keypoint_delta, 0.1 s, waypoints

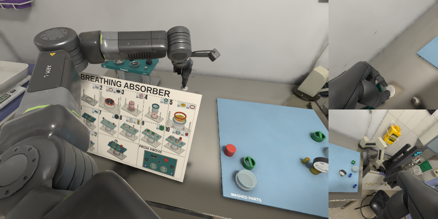R 536 63 -56, 0 100 0, 66 0 75, 96, tips 15 -12 123, 21 106 124, 4 106 125, -13 107 122, -28 104 102. L 83 375 528, 0 100 -1, -28 0 -96, 1, tips 16 -35 124, 17 -57 126, 7 -45 63, -10 -43 56, -22 -42 51. Base. Head 41 45. Camera 546, 0 71 70, 100 0 0

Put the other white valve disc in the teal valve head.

R501501500499499501499499501t500500500 L460489531500500505497500497t501492498i501509497m500501501r500500500l501501501 B500500500
